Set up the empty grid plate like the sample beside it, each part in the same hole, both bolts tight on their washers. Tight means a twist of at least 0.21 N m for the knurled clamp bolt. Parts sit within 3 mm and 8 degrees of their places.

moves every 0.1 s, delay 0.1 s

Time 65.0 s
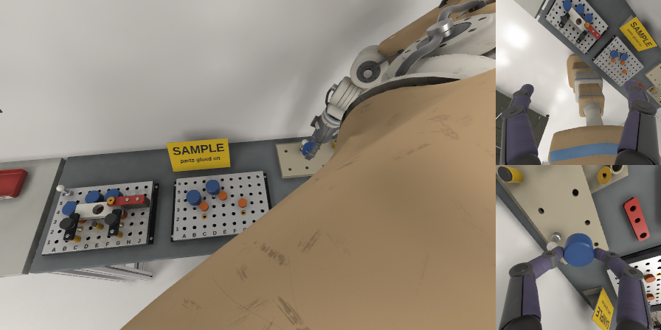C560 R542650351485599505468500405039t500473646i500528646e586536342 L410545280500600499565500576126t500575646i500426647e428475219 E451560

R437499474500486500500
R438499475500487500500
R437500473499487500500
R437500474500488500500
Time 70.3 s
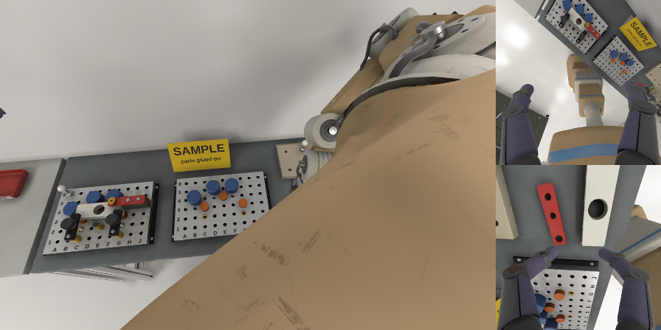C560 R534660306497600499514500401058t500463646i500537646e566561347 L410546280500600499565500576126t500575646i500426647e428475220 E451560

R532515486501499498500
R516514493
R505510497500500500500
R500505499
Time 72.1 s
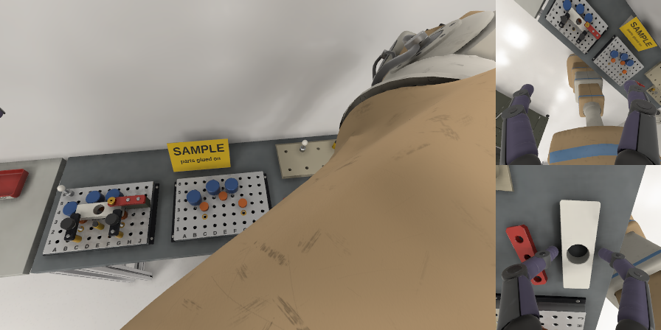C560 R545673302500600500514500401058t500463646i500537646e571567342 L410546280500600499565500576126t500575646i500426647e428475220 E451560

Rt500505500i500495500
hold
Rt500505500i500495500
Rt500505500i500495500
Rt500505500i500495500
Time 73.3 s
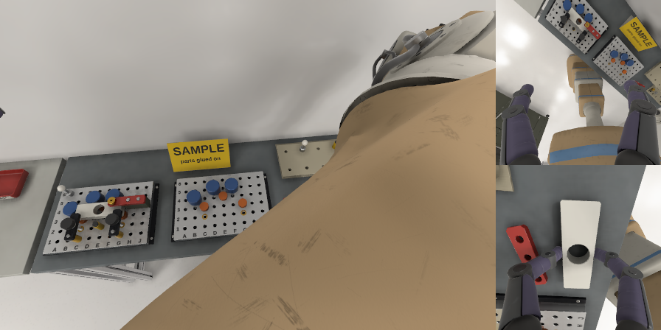C560 R545673302500600500514500401039t500472645i500527646e571567342 L410546280500600499565500576126t500575646i500426647e428475220 E451560

R494485500
R482478502
R467475504
R454478507
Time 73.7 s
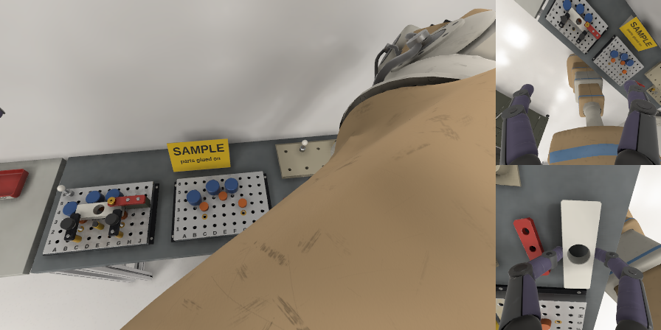C560 R542668302499600500514500401038t500473645i500527646e571564343 L410546280500600499565500576126t500575646i500426647e428475220 E451560

R445482510500501499500
R442485512
R442486513
R441486512501501499500e436499504
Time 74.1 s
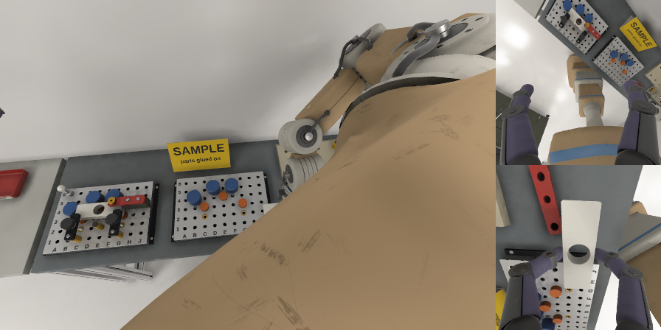C560 R522660306499600499513499401038t500473645i500527646e553568348 L410546280500600499565500576126t500575646i500426647e428475220 E451560

R442487510e438491503
R442487509e441484501
R440487510e443479499
R444490510500501499500e452483495
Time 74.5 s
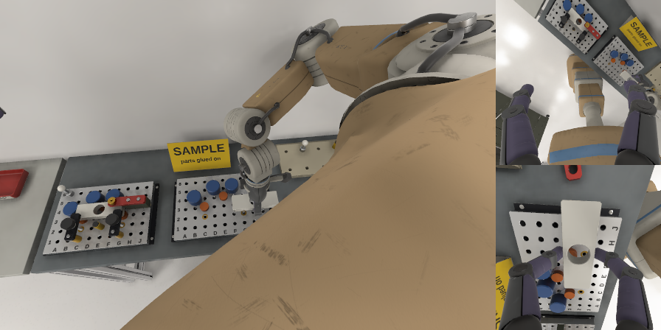C560 R498656310499600500512500401038t500473645i500527646e529566349 L411546280500600499565500576126t500575646i500426647e428475220 E451560

R453496508e465491492
R468504505e478499491
R482508502501500501500
R493509500
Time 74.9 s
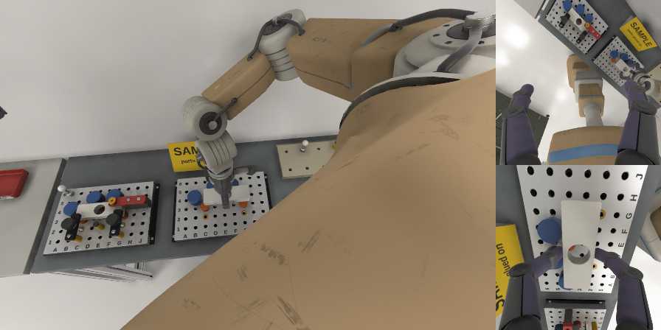C560 R479655314501600499512499401038t500473645i500527646e514562346 L411546280500600499565500576126t500575646i500426647e429475220 E451560

R499505499
R500502499
hold
hold
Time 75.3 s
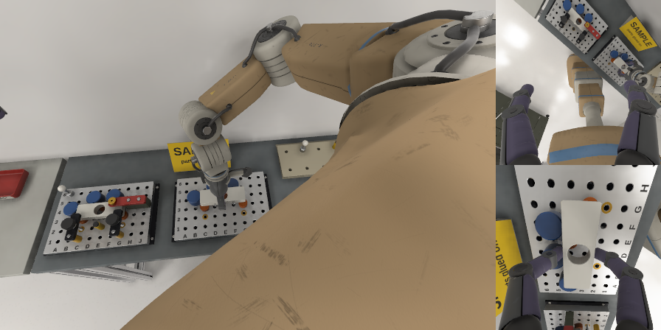C560 R477658314500600500512500401038t500473645i500527646e512563345 L411546280500600499565500576126t500575646i500426647e429475220 E451560

hold
R501499499
R501500499
R501502499
R500503499
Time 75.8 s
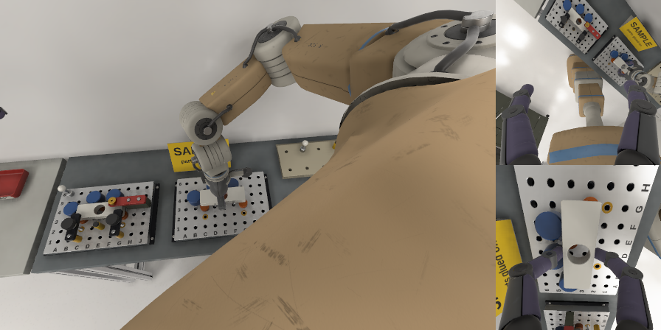C560 R477659315500600500511500401038t500473645i500527646e513563345 L411546280500600499565500576126t500575646i500426647e429475220 E451560

R500504499
R500504498
R501504498
R501504499
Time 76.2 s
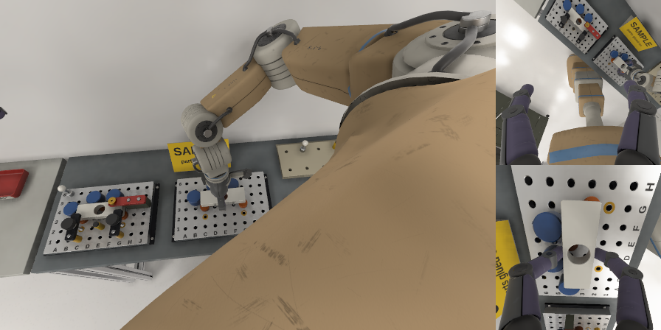C560 R477661315500600500512500401038t500473645i500527646e513565344 L411546280500600499565500576126t500575646i500426647e429475220 E451560

R500504499
R500504499
R500504499
hold
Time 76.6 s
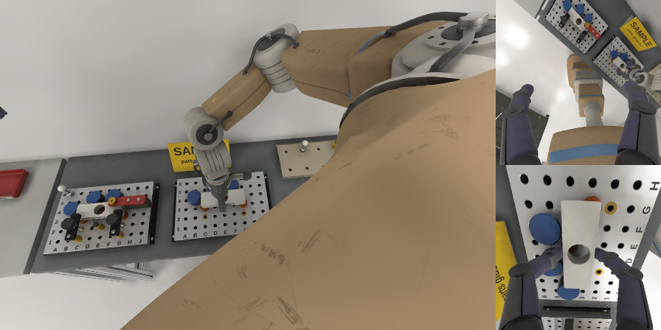C560 R477663315500600500511500401038t500473645i500527646e513566343 L411546280500600499565500576126t500575646i500426647e429475220 E451560

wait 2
Rt500512497i500482495
Rt500503499i500495499
R500498498t500499500i500501500
Rt500497500i500503500
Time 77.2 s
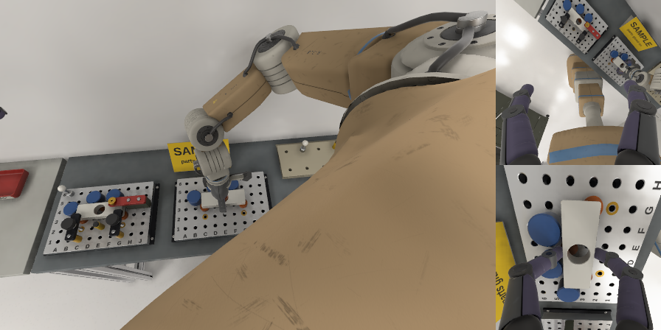C560 R477664315500600500511500401040t500472646i500528646e513566343 L411546280500600499565500576126t500575646i500426647e429475220 E451560

Rt500495500i500505500
Rt500494500i500506500
Ri500504500
Rt500498500
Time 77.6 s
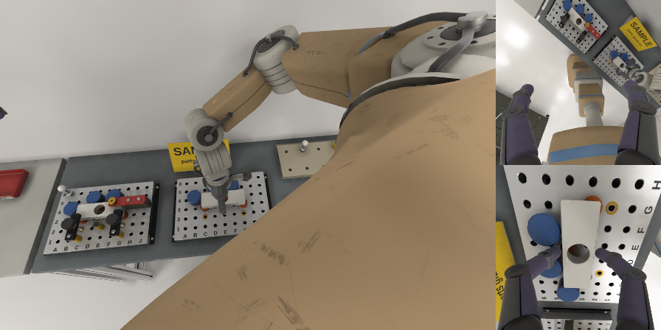C560 R477664315500600500511500401051t500466646i500533646e513566343 L411546280500600499565500576126t500575646i500426647e429475220 E451560

hold
R501496499
R501493499
R500488499
R503484500
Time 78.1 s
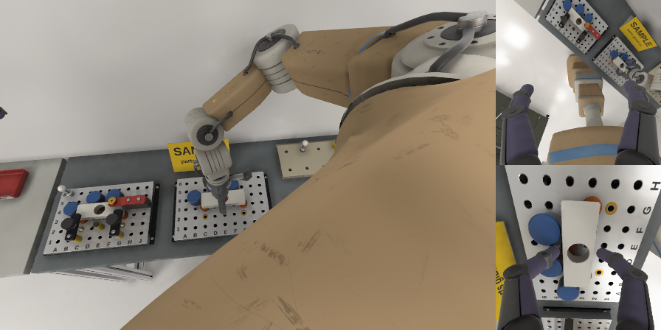C560 R477663315500600500512500401053t500465646i500534646e513566343 L411546280500600499565500576126t500575646i500426647e429475220 E451560

R516479504
R532478510
R548484515
R559490519
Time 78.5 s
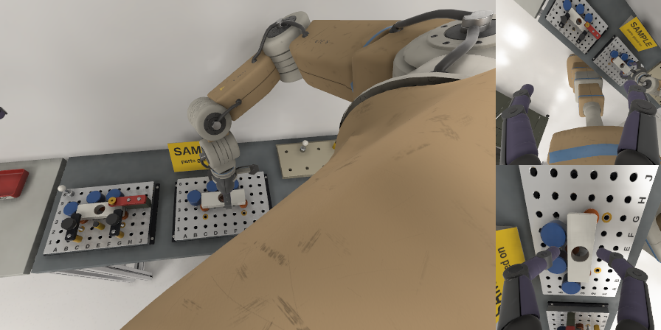C560 R483656317500600501511501401053t500465646i500534646e519562348 L411546280500600500565500576126t500575646i500426647e429475220 E451560

R563495520
R565496520
R564496520
R562496519
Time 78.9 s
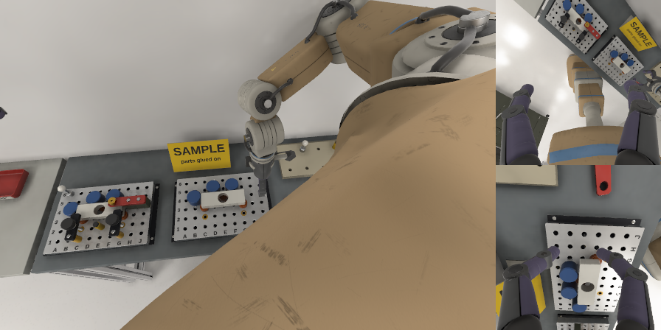C560 R508653325500600500511501401053t500465646i500534646e545557354 L411546280500600499565500576126t500575646i500426647e428475219 E451560

R562496520
R563496520
R563495520
R564495520500500500500
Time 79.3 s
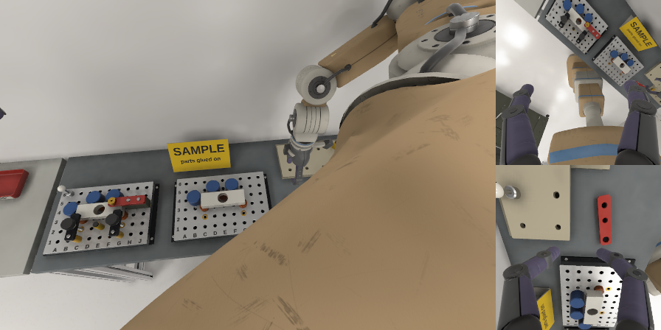C560 R533652334500600500511500401053t500465646i500534646e572547350 L410546280500600499565500576126t500575646i500426647e428475219 E451560

R562495520
R563496521
R561498520e525480479 Le501503503
R557502518
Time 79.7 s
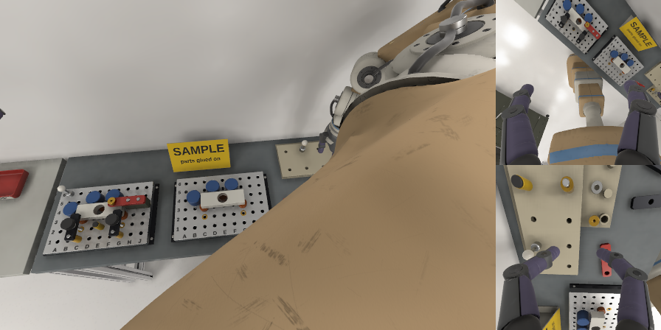C560 R558651343500600500511500401053t500465646i500534646e589534340 L410546280500600499565500576126t500575646i500426647e427475220 E451560

R541508512
R526512507
R511511503
R503508500
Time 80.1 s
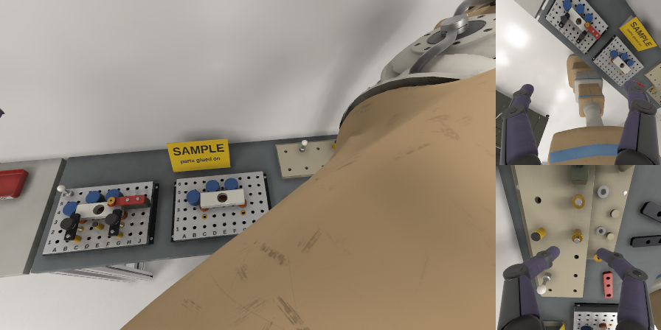C560 R576654350500600500512500401053t500465646i500534646e592532337 L410546280500600500565500576126t500575646i500426647e427475220 E451560

hold
R500500498
hold
hold
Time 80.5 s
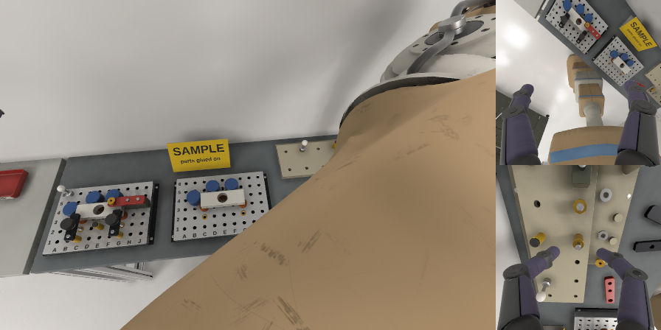C560 R577657350500600500512500401053t500465646i500534646e591533338 L410546280500600499565500576126t500575646i500426647e427475220 E451560

R500510498t500505500i500495500
R499520498
R499521499i500495500
R500515499t500504500i500495500
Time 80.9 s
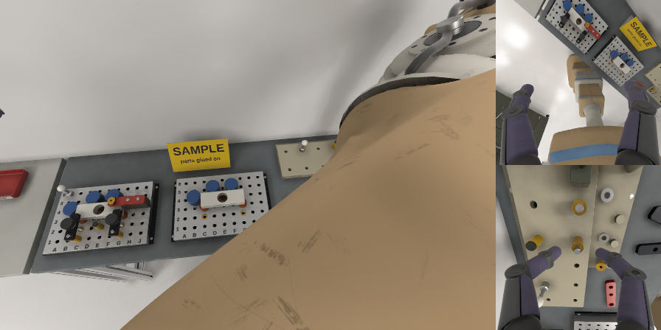C560 R577661350500600500511500401046t500468646i500531647e589536340 L410546280500600500565500576126t500575646i500426647e427475220 E451560

R500509499t500504500i500495500
R500505498t500501500i500499500
Rt500505499i500493498
Rt500502500i500499500
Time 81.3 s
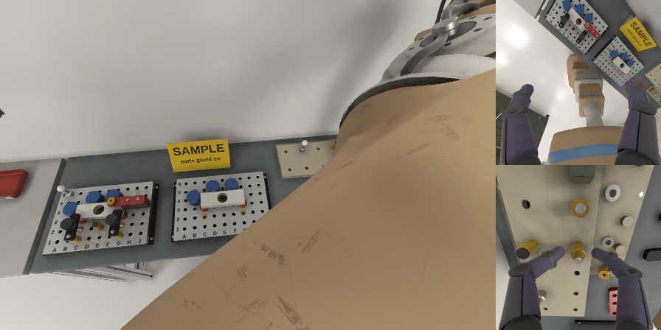C560 R577666350500600500511500401037t500472646i500526647e585540342 L410546280500600499565500576126t500575646i500426647e427475220 E451560

Rt500505499i500491498
Rt500499501i500501501
Rt500503501i500497501
Rt500503501i500498501
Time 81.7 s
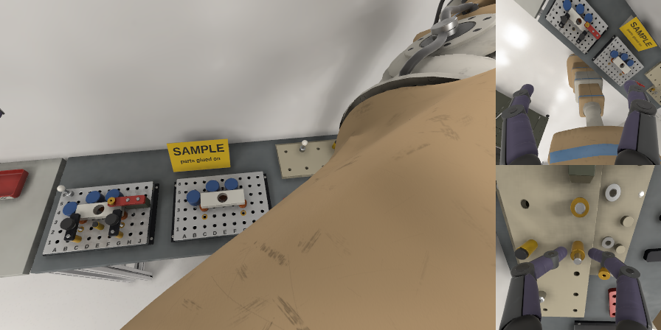C560 R577666350500600500511500401029t500476645i500521645e585541342 L410546280500600499565500576126t500575646i500426647e427475220 E451560

Rt500505500i500496500
Rt500506500i500495500
Rt500505500i500495500
Rt500505500i500496500
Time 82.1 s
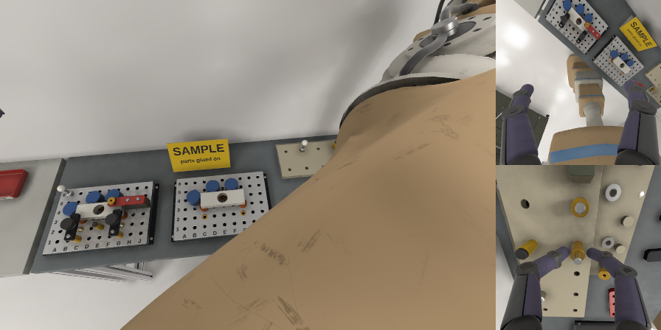C560 R577666350500600500511500401022t500480646i500519646e585541342 L410546280500600499565500576126t500575646i500426647e427475220 E451560

Rt500500499i500495500
Rt500503499i500496499
Rt500507497i500490496
Rt500512496i500486494
R500497499t500512495i500485493
R500488499t500512496
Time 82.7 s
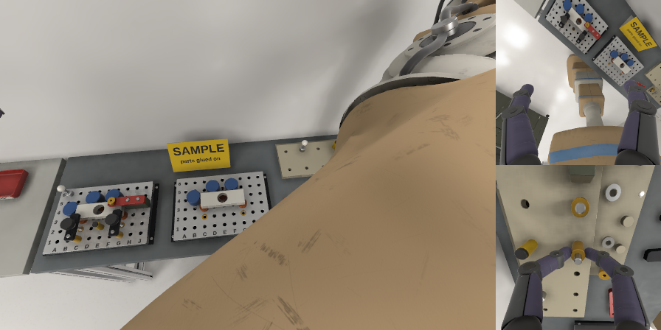C560 R577666350500600500511500401015t500484646i500515646e585541342 L410546280500600499565500576126t500575646i500426647e427475220 E451560

R498477498i500485494
R489470493
R477469486
R460476479
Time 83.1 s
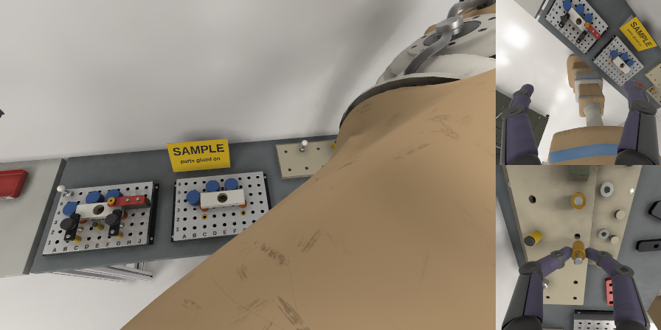C560 R574658348500600501511501401015t500484646i500515646e589535339 L410546280500600499565500576126t500575646i500426647e427475220 E451560

R447484474
R441491471
R440494471
R440495470
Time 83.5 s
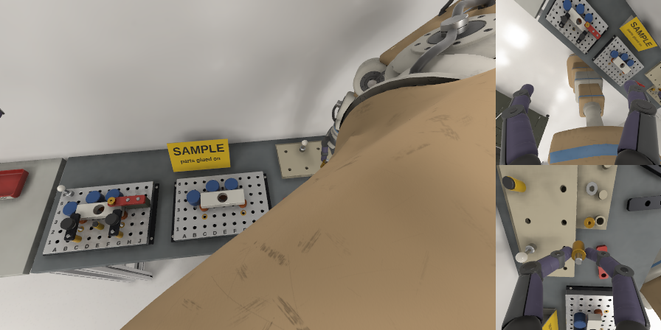C560 R553652338500600501511501401015t500484646i500515646e588536341 L410546280500600499565500576126t500575646i500426647e427475220 E451560

R441495470
R441494470
R440495470e432531521
R441495470e423527516
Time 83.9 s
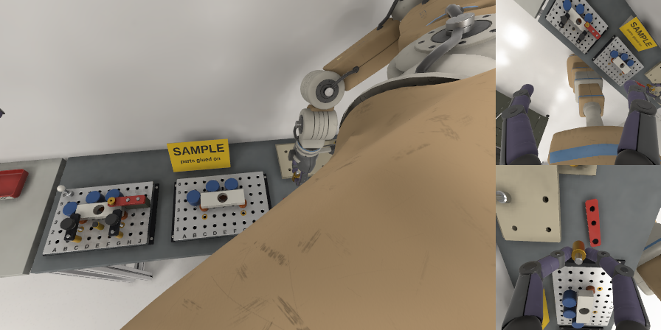C560 R529650326500600500512500401015t500484646i500516646e571548350 L410546280500600499565500576126t500575646i500426647e428475220 E451560

R441495470e418523508
R440494469e417519500
R440494469e415506494
R441494470e415493487
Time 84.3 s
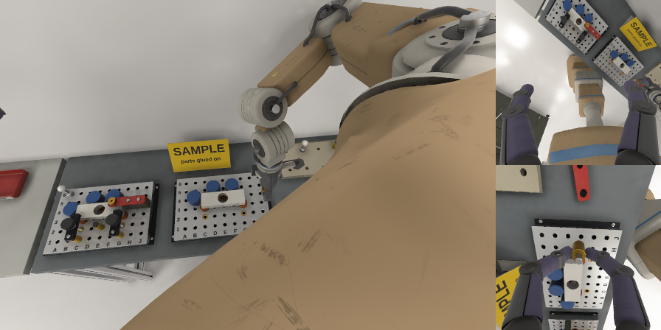C560 R505649314500600500512500401015t500484646i500515646e539558353 L410546280500600499565500576126t500575646i500426647e428475220 E451560

R441494470e422489480
R442495470e432488474
R442497470e441492469
R447505473e455501468
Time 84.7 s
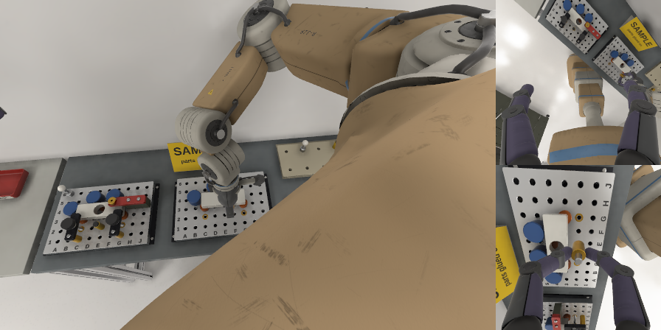C560 R481648303500600500511500401015t500484646i500516646e507555345 L411546280500600499565501576126t500575646i500426647e429475220 E451560

R454514475e466509468
R469521483
R484523491
R496518497
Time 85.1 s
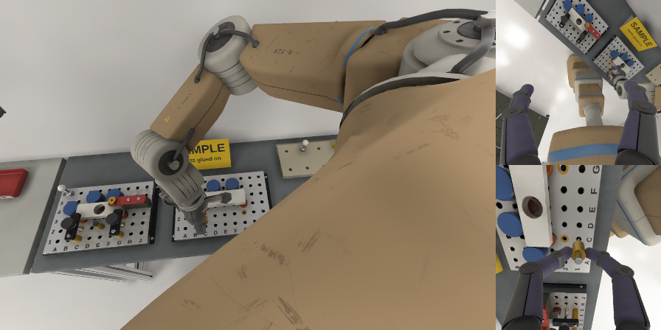C560 R465654295501600500511500401015t500484646i500516646e492557333 L411546280500600500565500576126t500575646i500426647e429475220 E451560

R500510499
R501504500
hold
hold
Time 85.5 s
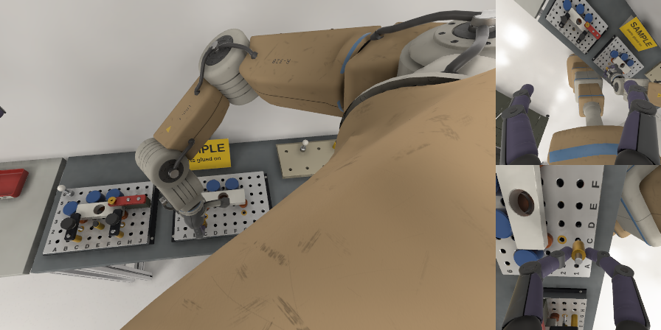C560 R464659294500600500511500401015t500484646i500516646e491561330 L411546280500600500565500576126t500575646i500426647e429475220 E451560

hold
hold
hold
R502499499
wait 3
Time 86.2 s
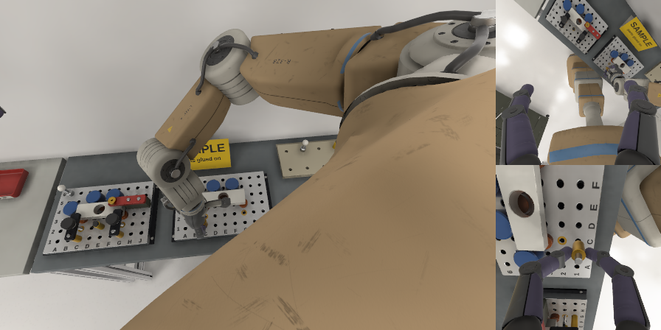C560 R465659294500600500511500401015t500484646i500516646e492561330 L411546280500600500565500576126t500575646i500426647e429475220 E451560

R501499500
R500500500
R500502500
R500504499
R501505499
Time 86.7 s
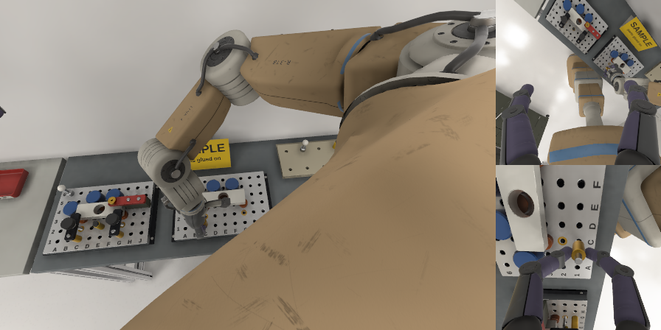C560 R465660295500600500511500401015t500484646i500516646e492561330 L411546280500600500565500576126t500575646i500426647e429475220 E451560

R501504499
R500504500
R500504500
R500504499
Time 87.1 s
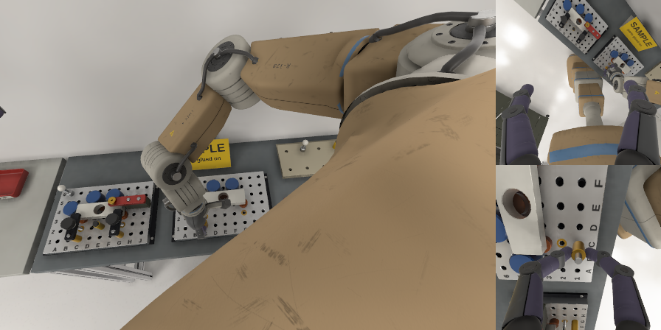C560 R464662295500600500511500401015t500484646i500516646e492563330 L411546280500600500565500576126t500575646i500426647e429475220 E451560

R501504499
R501504499
R501502499
hold
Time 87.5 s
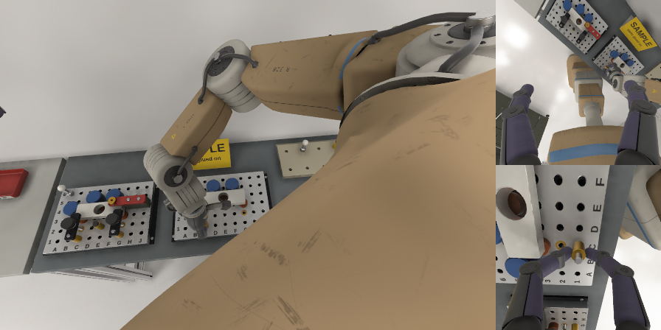C560 R465665295500600500511500401015t500484646i500516646e492564329 L411546280500600500565500576126t500575646i500426647e429475220 E451560

hold
Rt500507497i500488495
Rt500502499i500496499
Rt500499500i500501500
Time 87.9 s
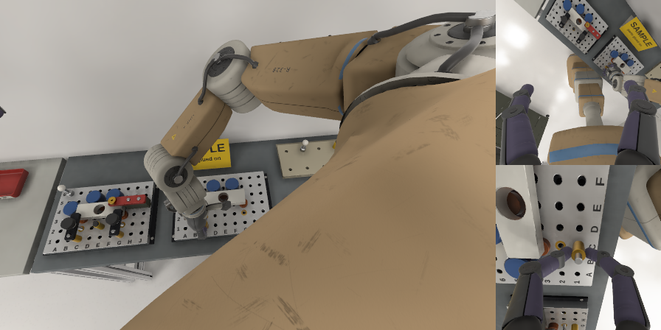C560 R465665295500600500511500401015t500484646i500516646e492564329 L411546280500600500565500576126t500575646i500426647e429475220 E451560

Rt500497500i500504500
Rt500495500i500505500
Rt500491500i500509500
Rt500493500i500507500
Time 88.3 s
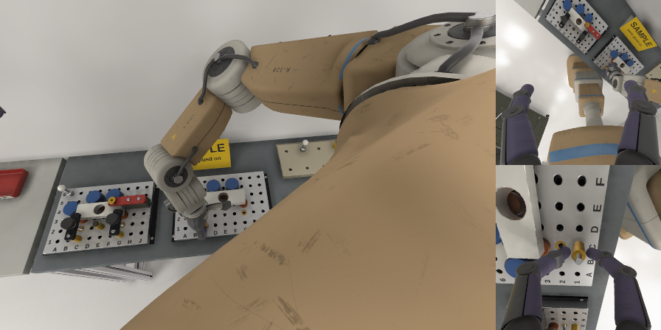C560 R465665295500600500511500401023t500480646i500520647e492564329 L411546280500600500565500576126t500575646i500426647e429475220 E451560

Rt500496500i500504500
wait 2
R500497499
R500493499
R501487499
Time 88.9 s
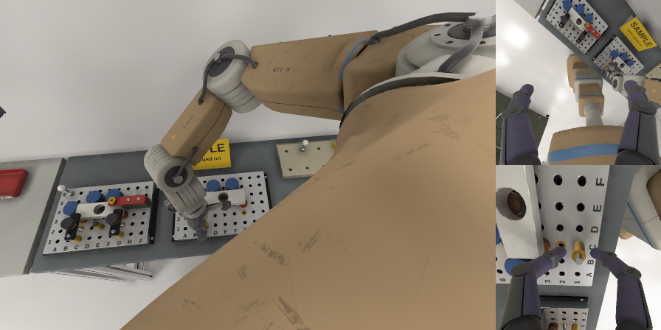C560 R464664295500600500511500401034t500474646i500525647e492564329 L411546280500600500565500576126t500575646i500426647e429475220 E451560

R501479499
R504473500
R516473506
R530477512
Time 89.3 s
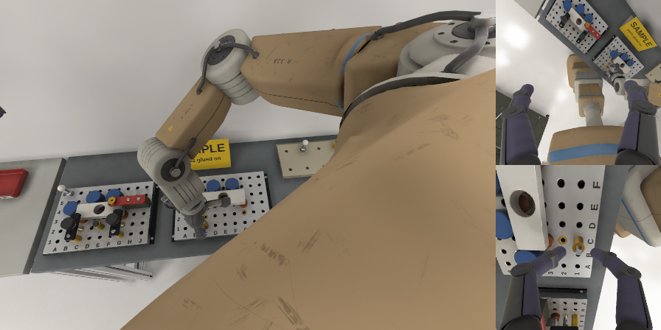C560 R465657295500600500511500401034t500474646i500525647e492560331 L411546280500600500565500576126t500575646i500426647e429475220 E451560

R546485520
R556492524e540491533
R559497525
R560498524
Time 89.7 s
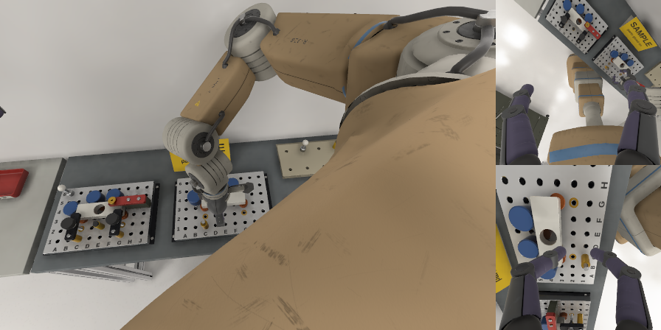C560 R481651302499600500511500401034t500474646i500525647e504556343 L411546280500600500565500576126t500575646i500426647e429475220 E451560

R560499524
R560498524
R559498524
R559498524
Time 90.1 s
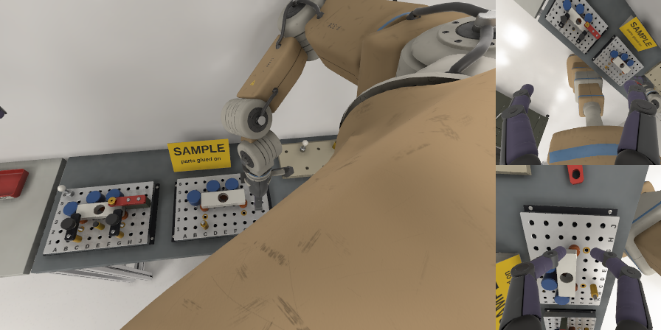C560 R505651313500600500511500401034t500474646i500525647e528554353 L411546280500600500565500576126t500575646i500426647e428475220 E451560

R559499523
R560498524
R558498523
R558498525
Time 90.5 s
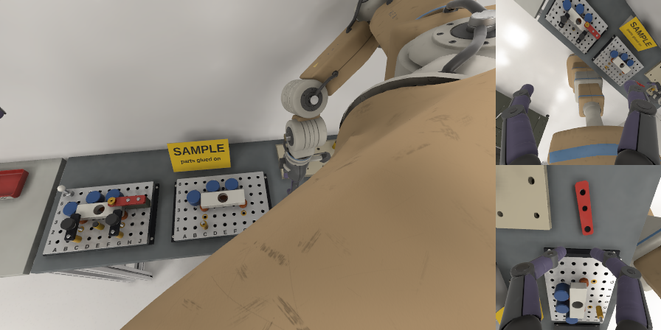C560 R528651323500600500511500401034t500474646i500525647e561548353 L411546280500600499565500576126t500575646i500426647e428475220 E451560

R559498525
R560498525
R559498524
R559498524
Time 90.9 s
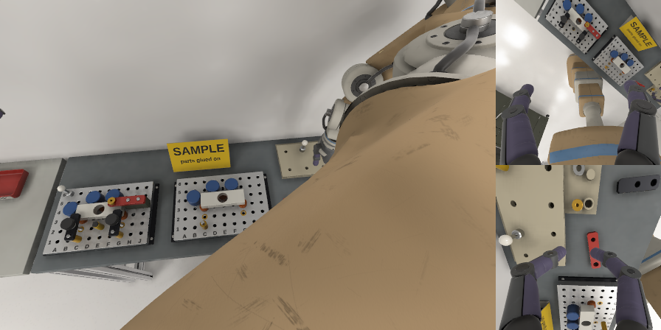C560 R552650334500600500511500401034t500474646i500525647e587537342 L410546280500600499565500576126t500575646i500426647e427475220 E451560

R557497524
R558498524
R556501523e510494488
R551505520e503501497
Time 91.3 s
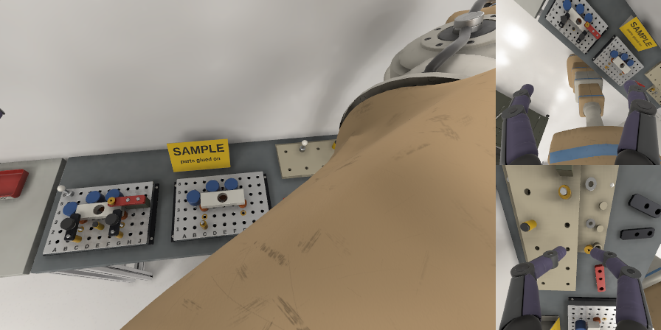C560 R575650345500600500511500401034t500474646i500525647e596529332 L410546280500600499565500576126t500575646i500426647e427475220 E451560

R536509515e495505506
R522511509e489507513
R509512503e489509513
R502508500e492507509
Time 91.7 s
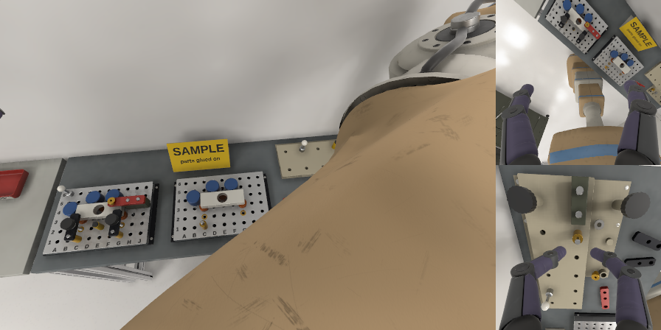C560 R591654351500600500512500401034t500474646i500525647e595530333 L410546280500600499565500576126t500575646i500426647e427475220 E451560

R500503498
hold
hold
hold
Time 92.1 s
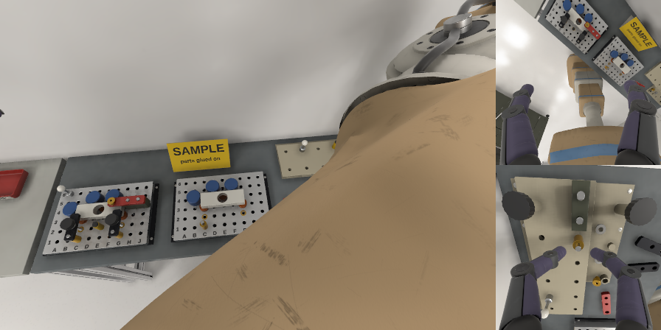C560 R592657352500600500511500401034t500474646i500525647e594532335 L410546280500600499565500576126t500575646i500426647e427475220 E451560

hold
hold
R498499498
hold
hold
